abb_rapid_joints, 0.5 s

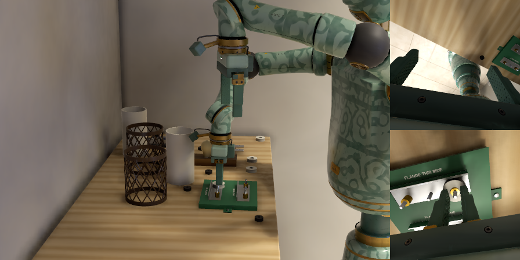R joints 88 35 -109 97 -122 81 -123, 451 -165 939, 0 0 -100, -26 -97 0, 18. L joints 126 36 -107 75 157 -123 80, 514 254 1280, 0 0 -100, 0 -100 0, 110. Torso joints 412. Base. Camera 802 1509 1593, -16 -95 -28, -99 16 0
T_ROB_R: MoveAbsJ [87.8,34.5,-108.7,97.5,-121.8,81.5,-123.0], vmax, fine, tool0;
T_ROB_R: g_MoveTo 18.2;
T_ROB_L: MoveAbsJ [126.5,36.0,-107.3,75.3,157.2,-123.2,80.1], vmax, fine, tool0;
T_ROB_L: g_MoveTo 110.0;
Set_torso [412.0];
Set_base [0.0,0.0,0.0];

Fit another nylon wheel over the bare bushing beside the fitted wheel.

T_ROB_R: MoveAbsJ [98.1,44.3,-107.9,106.7,-117.7,89.2,-125.2], vmax, fine, tool0;
T_ROB_R: g_MoveTo 56.2;
T_ROB_L: MoveAbsJ [126.5,35.7,-107.3,74.9,157.3,-123.3,80.1], vmax, fine, tool0;
Set_base [0.0,-0.1,0.0];
